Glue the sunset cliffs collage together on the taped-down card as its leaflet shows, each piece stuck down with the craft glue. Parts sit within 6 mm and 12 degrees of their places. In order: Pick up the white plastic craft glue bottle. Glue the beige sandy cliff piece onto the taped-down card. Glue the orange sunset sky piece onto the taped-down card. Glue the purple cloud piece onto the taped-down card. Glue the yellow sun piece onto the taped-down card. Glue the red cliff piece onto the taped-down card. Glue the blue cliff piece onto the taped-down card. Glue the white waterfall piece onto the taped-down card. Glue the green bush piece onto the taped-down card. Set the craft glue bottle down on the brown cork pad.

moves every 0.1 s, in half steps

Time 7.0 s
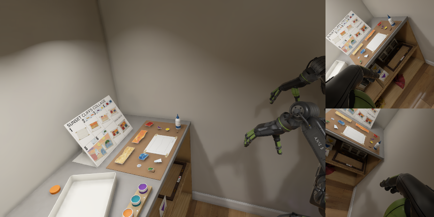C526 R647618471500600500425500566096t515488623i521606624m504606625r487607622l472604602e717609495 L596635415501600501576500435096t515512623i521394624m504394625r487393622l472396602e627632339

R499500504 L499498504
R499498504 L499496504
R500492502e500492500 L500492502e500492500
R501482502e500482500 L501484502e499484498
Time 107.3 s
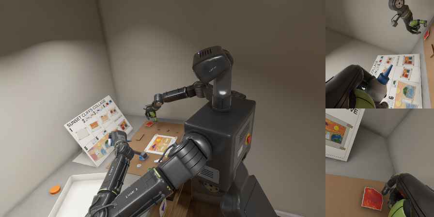C526 R470682571501600498438502579036t515512612i515581613m506543574r491540566l479539559e557615535 L434651463444566550489554416004t515466623i520445625m504448624r488449622l473440609e449639342

R488494547501478502500
R494496523501486502500
R500498506
hold
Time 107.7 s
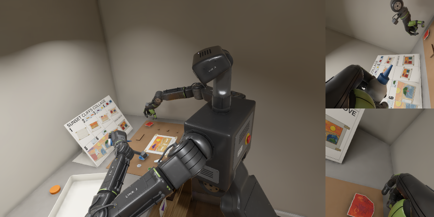C526 R468682580500600499428501569036t515512612i515581613m506543574r491540566l479539559e555617534 L434651463444566550489554416004t515466623i520445625m504448624r488449622l473440609e449639342

hold
hold
hold
R501498496
R501498494498500500500
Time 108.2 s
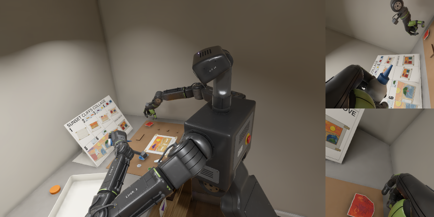C526 R468682579500600499428501569036t515512612i515581613m506543574r491540566l479539559e555617534 L434651463444566550489554416004t515466623i520445625m504448624r488449622l473440609e449639342

hold
hold
hold
R496508491502500500500
R492518484
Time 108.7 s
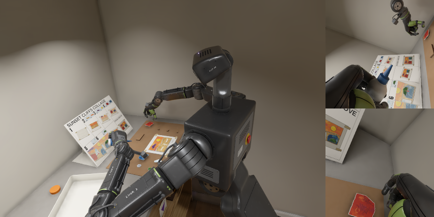C526 R468683579500600499428501569036t515512612i515581613m506543574r491540566l479539559e554618534 L434651463444566550489554416004t515466623i520445625m504448624r488449622l473440609e449639342

R488526481502500500500
R488530481502500500500
R493528486e482510491
R498520491t501504496i501497495
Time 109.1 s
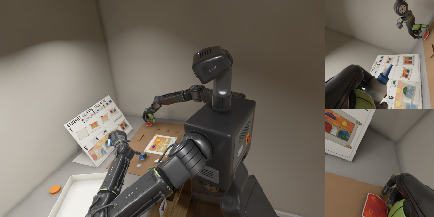C526 R465690575500600500428501569036t515512612i515581613m506543574r491540566l479539559e551620532 L434651463444566550489554416004t515466623i520445625m504448624r488449622l473440609e449638342

R500510498t500503500i500498500m500500499
R502508499t501503496i500498496m499500500
R502504499t500501500i500498500m500500499
R502504499t500501497i500499497m500500501
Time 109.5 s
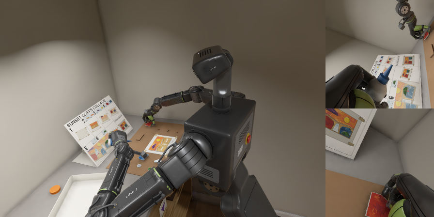C526 R465692575500600500428500569030t516516608i516578609m506543574r491540566l479539559e551621532 L434651463444566550489554416004t515466623i520445625m504448624r488449622l473440609e449638342

Rt500500499
hold
Rt501503499i501496500
Rt501504499i501495500
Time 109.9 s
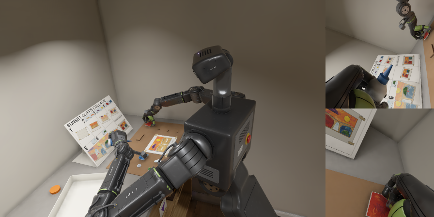C526 R465692575500600500428500569029t516516607i516577608m506543575r491540566l479539559e551622531 L434651463444566550489554416004t515466623i520445625m504448624r488449622l473440609e449638342

Ri501495500
Rt500502499i500499499
Rt500504499i500496498m500500498r499500498l500500499
Rm500500497r500500497l500500497
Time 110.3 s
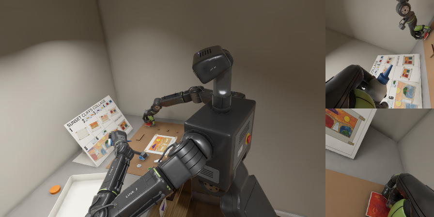C526 R465692575500600500428500569027t516518607i516576608m506544574r490540565l479539559e551622531 L434651463444566550489554416004t515466623i520445625m504448624r488449622l473440609e449638342

Rm500500497r500500497
Rt500504499m500500497r500500497l501500497
Rm500500497r500500497
Rm500500497r500500497l500501498
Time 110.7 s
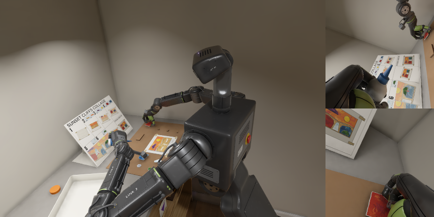C526 R465692575500600500428500569027t516518607i516576608m506544569r490540561l479539555e551622531 L434651463444566550489554416004t515466623i520445625m504448624r488449622l473440609e449638342

hold
R503496497m500500497r500501498l500501498
R503490497
R503482495
R506472483i501495499m500501498r499501499l500501499
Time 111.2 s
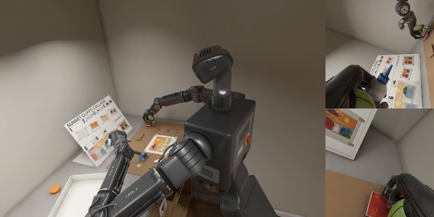C526 R465691575500600500428500569026t516518607i516576608m506544566r491541559l479540553e551621532 L434651463444566550489554416004t515466623i520445625m504448624r488449622l473440609e449638342

R512466470500498500500
R516472452500496500500
R521484439500494500500
R526492422500492500500
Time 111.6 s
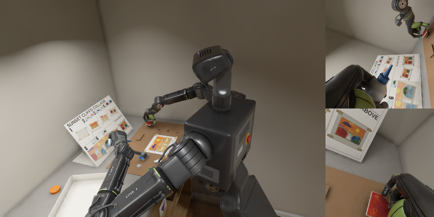C526 R467686567500600500426500568027t516518607i516576608m506545565r490541558l478541552e559617535 L434651463444566550489554416004t515466623i520445625m504448624r488449622l473440609e449638342

R529496408500492500500e536488511
R531498402498492500500e533492508
R531498401498492500500e523494506
R531498401498490500500
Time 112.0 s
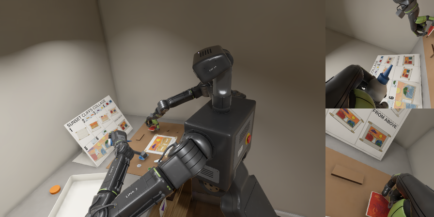C526 R474685545499600500422499563027t516518607i516576608m506545565r490541558l478541552e567615537 L434651463444566550489554416004t515466623i520445625m504448624r488449622l473440609e449638342

R531498401498490500500
R531498402500492500500
R531498402500490500500
R533500401499490498500e494504499 Lt501494498r500502499l502502500
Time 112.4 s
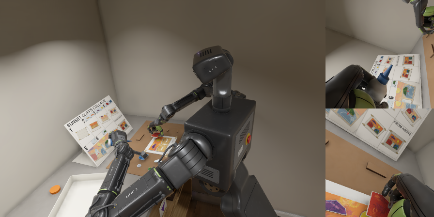C526 R480685524499600501418499557027t516518607i516576608m506545565r490541558l478541552e570616538 L434651463444566550489554416004t515466623i520445625m504448624r488449622l473440609e449639342

R532500403499492498500e486506497
R526502412498492500500e483510496
R523508425498492500500e483512496
R520514443500494500500
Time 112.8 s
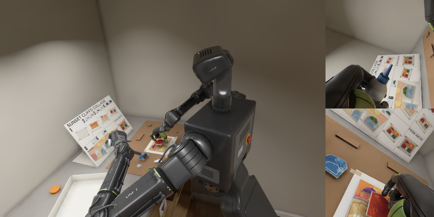C526 R486687505500600500415500552027t516518607i516576608m506545565r490541558l478541552e567618537 L434651463444566550489554416004t516466623i520445625m504448624r487450621l474440609e449639343

R514512460500496500500
R507508479
hold
hold
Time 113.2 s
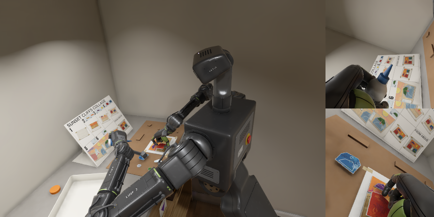C526 R488689500500600500414500551027t516518607i516576608m506545565r490541558l478541552e565620536 L434651463444566550489554416004t516466623i520445625m504448624r487450621l474440609e449639343

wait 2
Lt499494499l500501499
R501496502
hold
R502498500
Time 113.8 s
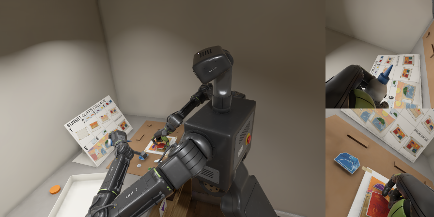C526 R487688500500600500414500551027t516518607i516576608m506545565r490541558l478541552e565620536 L434651463444566550489554416004t515466623i520445625m504448624r487450621l473440608e449639343

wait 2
R500498498 L501498496 B500500499
R497498495500498500500 L498498491500498500500 B500499497
R492498492 L495496486 B499499494
R484498488500496500500 L492496482500496500500 B499498490
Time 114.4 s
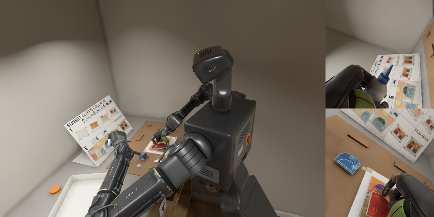C526 R487689500500600500414500551027t516518607i516576608m506545565r490541558l478541552e565620536 L433651462444566550489554416004t515466623i520445625m504448624r487450621l473440608e449638342

R482498483500494500500 L490498475500494500500 B499497487
R476498480500494500500 L485498469500494500500 B498496484
R472498479500492500500 L483496467500494500500 B498496482
R471498476500492502500 L483498461500492500500 B498496480
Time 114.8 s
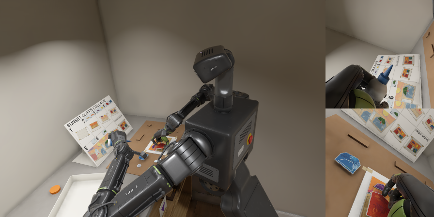C526 R487689500500600500414500550027t516518607i516576608m506545565r490541558l478541552e566621535 L434651462444566550489554417004t515466623i520445625m504448624r487450621l473440608e449636342

R467498473500492502500e462498488 L479496460500490502500 B498496479
R466498473500492500500 L480498458500490500500 B497496478
R466496473500492500500 L480498458500492500500 B497496478
R467498473500490502500 L480498458500492500500 B498495478
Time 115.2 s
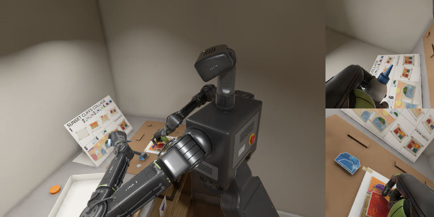C526 R487689500500600500414500551027t516518607i516576608m506545565r490541558l478541552e568621533 L434651462444566550490554416004t515466623i520445625m504448624r487450621l473440608e449631342

R469498474500490502500 L479496460500492502500 B498495479
R471498476500492500500 L482496465498492501500 B498496480
R472498479500494500500 L483498467500492500500 B498497482
R476498480502494500500 L485498469500492500500 B498497484
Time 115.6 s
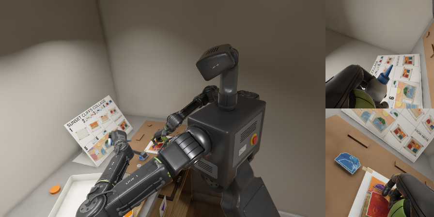C526 R487689500500600500414500551027t516518607i516576608m506545565r490541558l478541552e570622530 L433651463444566550489554416004t515466623i520445625m504448624r487450621l473440608e449626342

R482498483501494502500 L488498474500494500500 B498497487
R486496488500496502500e484494496 L493494480 B499498490
R491498494 L497496487500498500500 B500498493
R497498497 L500498494 B500499496
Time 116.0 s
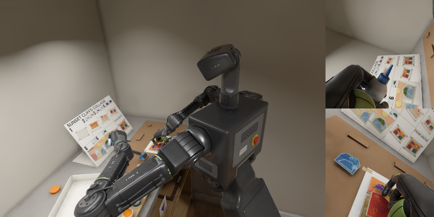C526 R487689500500600500414500551027t516518607i516576608m506545565r490541558l478541552e571622529 L434651462444566550489554416004t515466623i520445625m504448624r487450621l473440608e449622343

hold
hold
hold
hold
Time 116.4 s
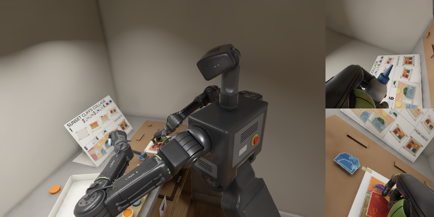C526 R487689500500600500414500551027t516518607i516576608m506545565r490541558l478541552e571622529 L434651463444566550489554416004t515466623i520445625m504448624r487450621l473440608e449622343

hold
hold
R506510500
R508522500500498500500
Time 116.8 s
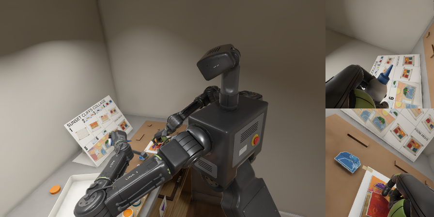C526 R488689500500600500414500551027t516518607i516576608m506545565r490541558l478541552e572622529 L434651463444566550489554416004t515466623i520445625m504448624r487450621l473440608e449622343

R508522500
R504514499 Lt498494498i500504499l501500500
R502506500
Rt500503500i501496499r500501499
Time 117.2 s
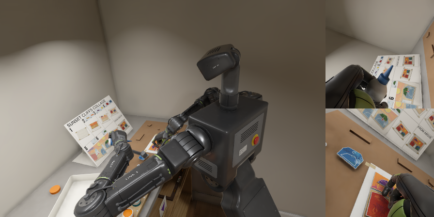C526 R488693500500600500413500550027t516518607i516576608m506545565r490541558l478541552e572625529 L434651463444566550489554416004t514466623i521446625m504448624r487450621l473440608e449622343

Rt500501500i500499500
R502496500t499499500i500501500r500499500
R502494500t499497501i499504501r500499501
R502490499t499495504i499505504
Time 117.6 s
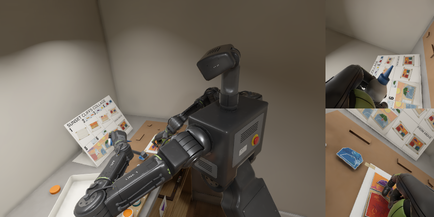C526 R488693500500600500413500550030t515516607i516578609m506545565r490541558l478541552e572625529 L433651463444566550489554416004t514466623i521446625m504448624r487449621l473439609e449622343

R504492499t500496503i499504503m500499503r500500502l500499502 Lt501494499l500501500
Rm500499506
Rm500499507r500500502l500498505
Rm500500506r500500502
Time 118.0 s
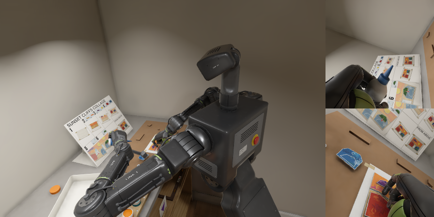C526 R488692500500600500413500550034t516513610i515581611m506543570r490541560l478540555e572624529 L434651463444566550489554416004t515467623i521446625m504448624r487450621l473440609e449622343

R500494500r500500502l501499504
R497478497r500500502
R487462493m500500501r500500502
R458460477500496500500r500500502l500500501e456476487
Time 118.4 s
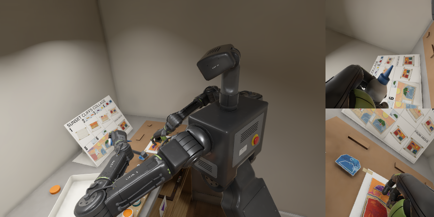C526 R487688499499600500414500550034t516513610i515581611m506544574r490541563l479539559e571622529 L434651463444566550489554416004t515467623i521446625m504448624r487450621l473440609e449622343

R429470464500494500500r500500502e431482472
R414478458500494500500r500500502e418492459
R416484458500496500500e423500454
R434488465500496502500r500499501e440500460
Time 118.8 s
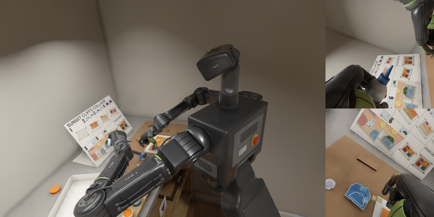C526 R467683490500600500411501546034t516513610i515581611m506543574r490541565l478539559e555620521 L433652463444566550490554416004t515467623i521446625m504448624r487450621l473440609e449622343

R456490477
R482492489
hold
R502498500
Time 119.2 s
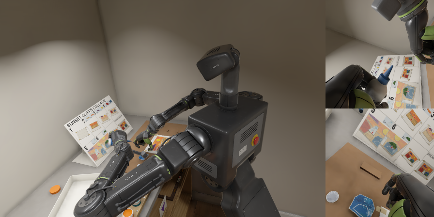C526 R463682488500600499411500546034t516513610i515581611m506543574r490540566l478539559e550620517 L434651463444566550489554416004t515467623i521446625m504448624r487450621l473440609e449622343

hold
hold
R500510492
R498520485
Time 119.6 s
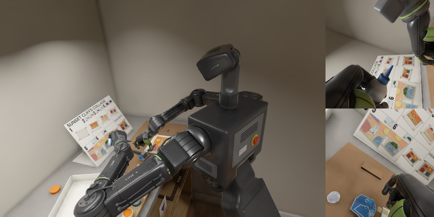C526 R462684487499600500411500546034t516513610i515581611m506543574r490540566l478539559e549620517 L434651463444566550489554416004t515467623i521446625m504448624r487450621l473440609e449622343

R495530480
R494534482
R497530487
R501522494t500502498i500498498
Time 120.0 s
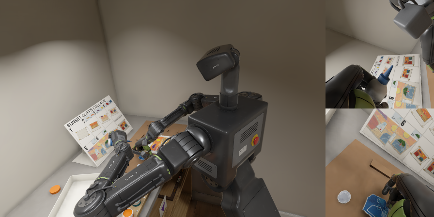C526 R461691484500600500411500546034t516513610i515581611m506543574r490540566l478539559e547625514 L433651463444566550489554416004t515467623i521446625m504448624r487450621l473440609e449622343

R502512499t499503500i500497499m500500499r500500499
R502506499500500500500t500502498i500498497m500500501r500500501
R502502500t500502500i500498499m500500499r500501500
R502500500t500503499i500496499m500500497r500500497l501501498
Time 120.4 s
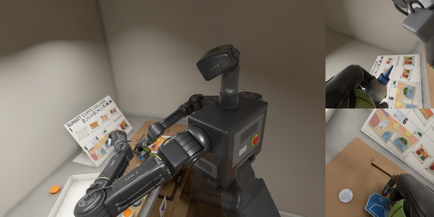C526 R461693484500600500411500546030t515516609i516578609m506543574r490540566l478539559e547627513 L434651463444566550489554416004t515467623i521446625m504448624r487450621l473440609e449622343

R502500499t500500499i500500499m500501500r500501500l501500500
Rt501502498i501497499m500500501r500500501l500500501
Rt501502498i501494499m500500502
Rt501503499i501495500
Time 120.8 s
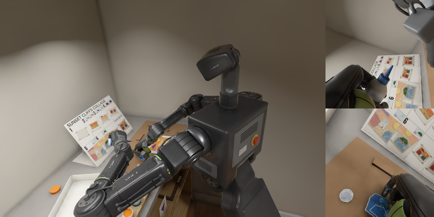C526 R461693484500600500411500546025t516518607i517573608m506544574r490540566l478539560e547627513 L434651463444566550489554416004t515467623i521446625m504448624r487450621l473440609e449622343

Rt501505500i501495500
Rt500502499i500499499
Rt500505499i500496499m500500497r500500497l501500498
Ri500496498
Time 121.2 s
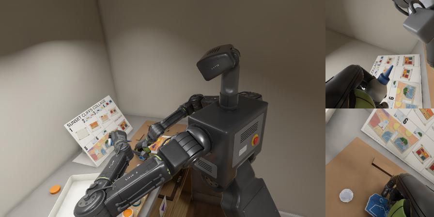C526 R461693484500600500411500546025t516519607i517573608m506544573r490540565l479539559e547627513 L434651463444566550489554416004t515467623i521446625m504448624r487450621l473440609e449622343

Rm500500497r500500497l501500497
Ri501495498m500500497r500500497l501500497
hold
Rm500500497r500500497l500500498
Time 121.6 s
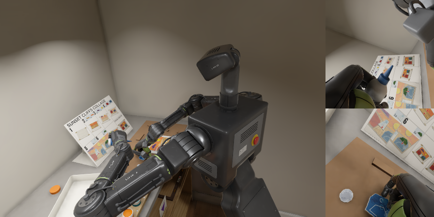C526 R461693484500600500411500546025t516519607i517573608m506544569r490540561l479539555e547627513 L434651463444566550489554416004t515467623i521446625m504448624r487450621l473440609e449622343

R504496501
R504490501m500500497r500501497l500501498
R505482503
R510472509500498500500e502478509
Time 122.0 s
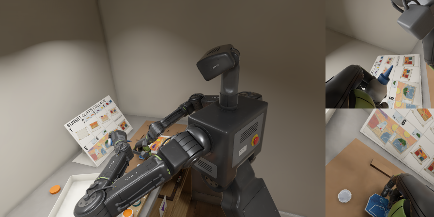C526 R461691484500600500411500546025t516519607i517573608m506544566r490541558l479540553e547626513 L434651463444566550489554416004t515467623i521446625m504448624r487450621l473440609e449622343

R517466516m500501498r499501499l500501499
R530472528500496500500
R544484540500494500500
R554492555500490500500
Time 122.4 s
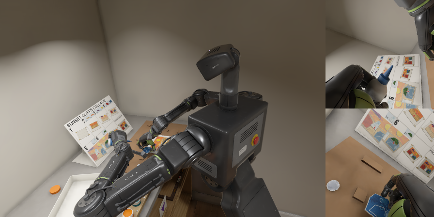C526 R468686491500600500409500542025t516519607i517573608m506545564r490542558l478541552e553622520 L434651463444566550489554416004t515467623i521446625m504448624r487450621l473440609e449622343

R562496565500488500500e571484547
R567498568500488500500e578482544 Li500502499
R569500571500486500500e581486539
R569500571500486500500e582486533
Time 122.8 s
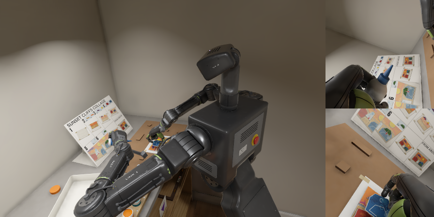C526 R482686506500600500406500533025t516519607i517573608m506545564r490542558l478541552e571619529 L434651463444566550489554416004t515466623i521446624m504448624r487449621l473440609e449622343

R567500568500488500500e580484526
R561502561500490500500 Li500503500l501502500
R553508552500492500500
R540512539500494498500
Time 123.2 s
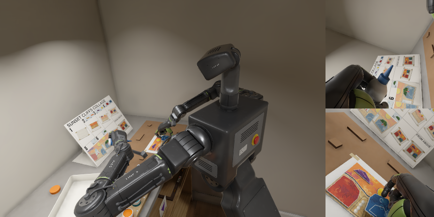C526 R494687518499600500404500527025t516519607i517573608m506545564r490542558l478541552e587616534 L434651463444566550489554416005t515466624i521445625m504448624r487450621l473440609e449622343

R527512525
R513506514500498500500 Li500505498
R507502504
hold
Li500502499
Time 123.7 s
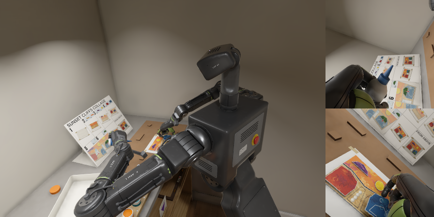C526 R497689521500600500403500525025t516519607i517573608m506545564r490542558l478541552e591616534 L434651463444566550489554416004t515467624i521446624m504448624r487450621l473440609e449622343

R502500499
R499508498
R497518495
R499520496
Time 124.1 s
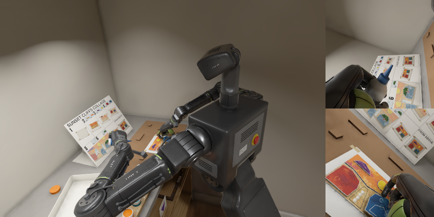C526 R496692521500600500403500525025t516519607i517573608m506545564r490542558l478541552e590618534 L434651463444566550489554416004t515466624i521446624m504448624r487450621l473440609e449622343

R502516499
hold
Rt499503499i500496499
R502498500500502500500t500501500i500499500
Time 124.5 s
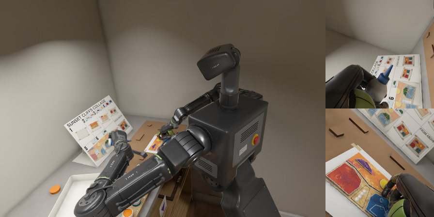C526 R496693521500600500403500525025t516519607i517574608m506545564r490542558l478541552e589619534 L434651463444566550489554416004t515466624i521446624m504448624r487450621l473440609e449622343

Rt500499500i500501500 Li500502500
R502496500t500496501i500503500
R502494500t499495503i499505500
Li500504499
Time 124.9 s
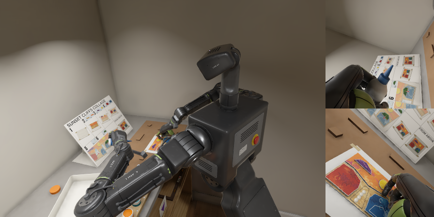C526 R496693521500600500403500526031t516515609i516577608m506545564r490542558l478541552e589619534 L434651463444566550489554416005t515466624i521445625m504448624r487450621l473440609e449622343

R504496499
Rt500500499i500502502m500499504r500500502l500499502
Rm500499507r500500504l501498503
R502494499m500499507r500499503l501497503
